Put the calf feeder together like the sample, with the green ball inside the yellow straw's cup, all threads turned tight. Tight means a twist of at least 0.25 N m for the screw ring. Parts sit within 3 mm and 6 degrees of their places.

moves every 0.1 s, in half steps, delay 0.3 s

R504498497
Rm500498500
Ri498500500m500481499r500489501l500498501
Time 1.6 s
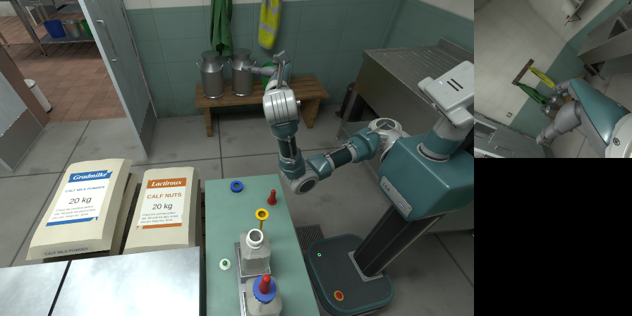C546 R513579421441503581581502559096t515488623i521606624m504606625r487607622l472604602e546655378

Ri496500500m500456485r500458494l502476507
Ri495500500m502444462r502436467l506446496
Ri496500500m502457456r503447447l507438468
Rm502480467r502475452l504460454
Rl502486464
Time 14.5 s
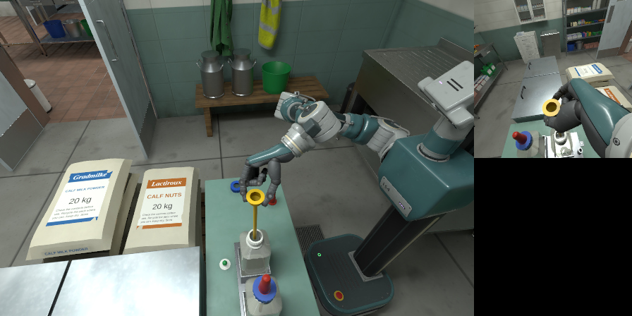C546 R505618328481572434404500528016t515525624i515568625m506544566r490541559l478541554e542620426

R508598500e498556523
R506594501e500554520
R504582499e501546516
R504570499e500540512
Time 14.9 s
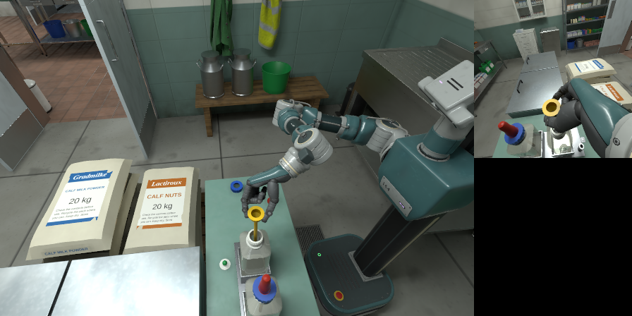C546 R506638329481572434404500528016t515525624i515568625m506544566r490541559l478541554e541631431

R504556499e503530507
R502540500
R504530499
R504524499
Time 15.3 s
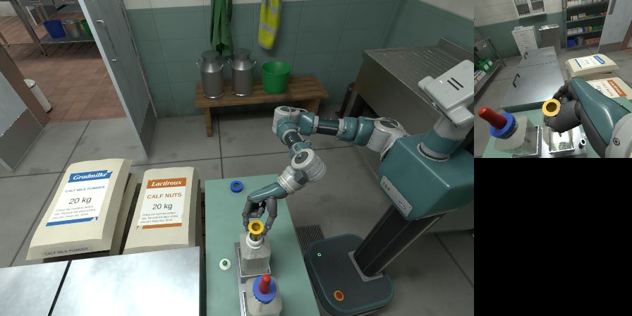C546 R507655329481572434404500528016t515525624i515568625m506544566r490541559l478541554e541642434

R504512499
R502504498
hold
hold
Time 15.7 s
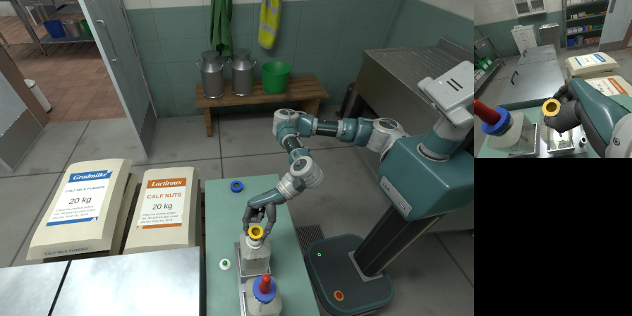C546 R507660329481572434404500528016t515525624i515568625m506544566r490541559l478541554e542644435

hold
R504504499t500503499i501497499
R504508497t500499500i500499500
Ri500501500
R502502498t500498500i500502500
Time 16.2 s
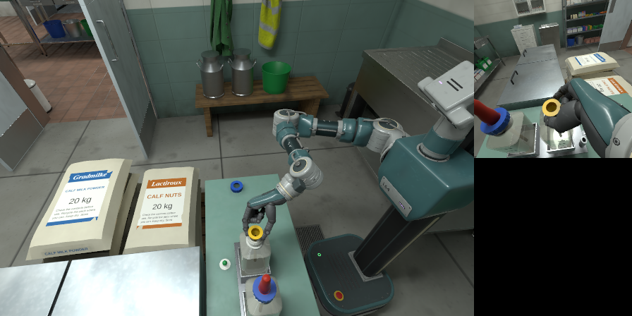C546 R507660329481572434404500528016t515525624i515568625m506544566r490541559l478541554e542644435

Rt500498500i500503500
Rt500497500i500503500
Rt500491500i500510500m500500503r500500502l500500502
Rt500487500i500511500m500500505r500498503l501498503
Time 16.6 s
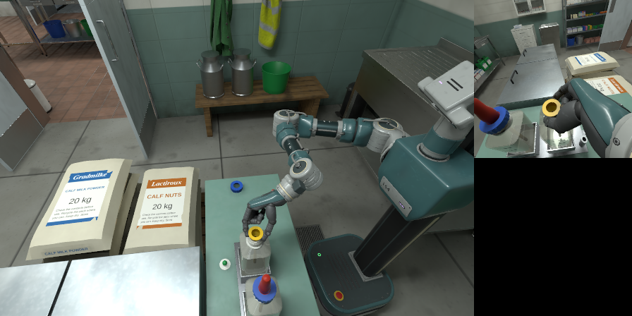C546 R507662329481572434404500528019t515523624i515570625m506544566r490541559l478541554e542645435

Rt500490500i500508500m500500506r500498503l500499504
Rt500497500m500500505r500499503l501499503
Rl500500502
Rr500500502
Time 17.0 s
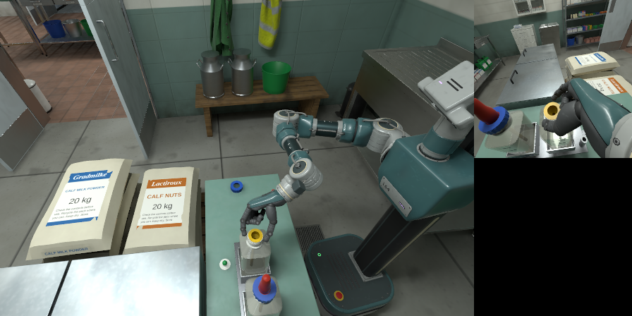C546 R507662329481572434404500528033t515513624i515579626m506543570r490540562l479540556e542645435

Rm500500501r500500502l500500501
hold
hold
hold
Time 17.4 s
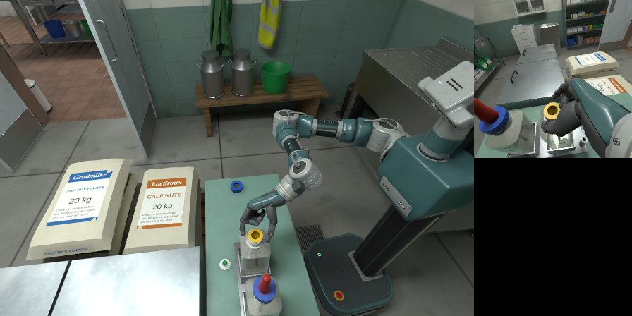C546 R507662329481572434404500528035t515512624i515581626m506543574r490540564l479539559e542645435

hold
hold
hold
hold
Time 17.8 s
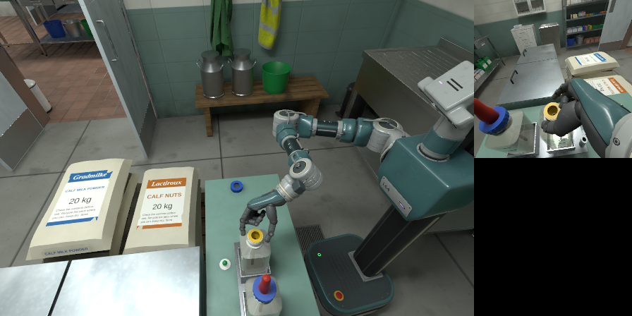C546 R507662329481572434404500528035t515512624i515581626m506543574r490540565l479539559e542645435

hold
hold
hold
hold
